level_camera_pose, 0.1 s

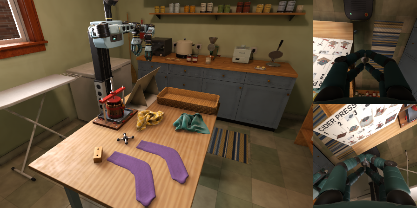R -173 328 1576, -1 100 1, -80 0 -59, 0, tips 18 -5 130, 19 7 130, -19 6 131, -19 -7 130. L -79 427 1791, 0 100 -1, 37 1 93, 0, tips 18 7 130, 19 -5 131, -19 -7 130, -19 6 130. Base. Camera 725, 0 47 88, 100 0 0
R457582644499600501420500441000t500500500i500500500m500500500r500500500 L480607698500600499537501593000t500500500i500500500m500500500r500500500 B500500500

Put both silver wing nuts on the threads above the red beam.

Rt499529480i501455450m501453444r501546449 Lt500469479i500546448m500545447r500455449 B503464500
